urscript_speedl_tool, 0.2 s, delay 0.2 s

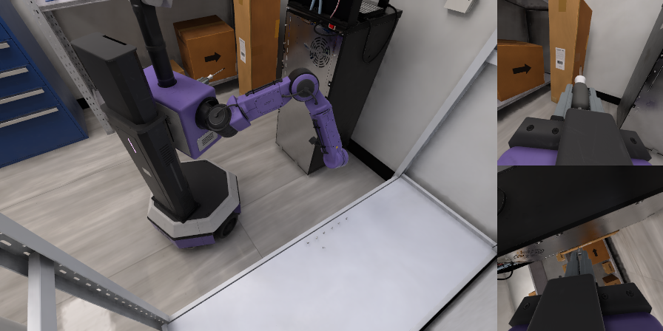R 336 738 848, 4 14 99, -17 98 -13, 7. L -287 753 1329, 60 0 80, 80 5 -60, 29. Base. Camera 1312, -2 76 65, 100 3 0

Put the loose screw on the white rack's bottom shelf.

speedl(in_tool([0.038, 0.221, -0.111, -0.62, -0.03, -0.15]), a=5) # right
rq_move(255) # right
speedl(in_tool([0.000, 0.000, 0.000, 0.00, 0.00, 0.00]), a=5) # left
rq_move(202) # left
set_base([0.000, 0.000, 0.00])
